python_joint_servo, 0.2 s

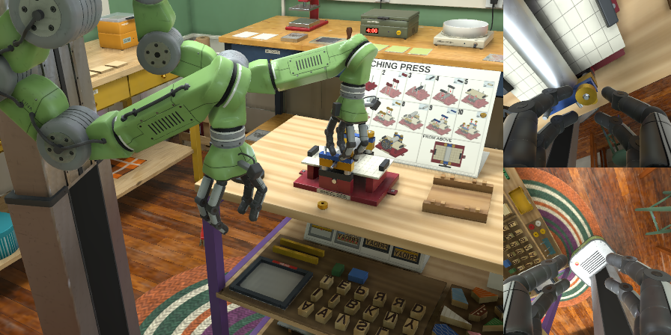R joints -3 -53 82 87 111 158 -115, 342 -192 196, 0 0 -100, -65 -76 0, 48, tips 18 -32 146, 18 32 147, -18 32 146, -18 -32 147. L joints 11 1 55 47 129 141 -116, 509 262 132, -9 -8 -99, 64 -77 0, 35, tips 18 25 146, 18 -26 147, -18 -19 145, -18 18 145. Torso joints 826. Base. Camera 594 -1029 715, -22 87 -43, 97 23 -4
right.servo_j([-0.057, -0.927, 1.440, 1.515, 1.931, 2.758, -2.009])
right.gripper.move(0.048)
right.move_thumb(0.018, -0.032, 0.146)
right.move_index(0.018, 0.032, 0.147)
right.move_middle(-0.018, 0.032, 0.146)
right.move_ring(-0.018, -0.032, 0.147)
left.servo_j([0.199, 0.016, 0.958, 0.828, 2.248, 2.469, -2.020])
left.gripper.move(0.035)
left.move_thumb(0.018, 0.025, 0.146)
left.move_index(0.018, -0.026, 0.147)
left.move_middle(-0.018, -0.019, 0.145)
left.move_ring(-0.018, 0.018, 0.145)
torso.move(0.826)
base.move(0.000, 0.000, 0.000)

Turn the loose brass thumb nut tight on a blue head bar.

right.servo_j([-0.056, -0.926, 1.438, 1.516, 1.932, 2.757, -2.009])
left.servo_j([0.209, 0.028, 0.888, 0.917, 2.301, 2.460, -1.493])
left.gripper.move(0.036)
left.move_thumb(0.019, 0.027, 0.147)
left.move_middle(-0.018, -0.025, 0.147)
left.move_ring(-0.018, 0.025, 0.147)
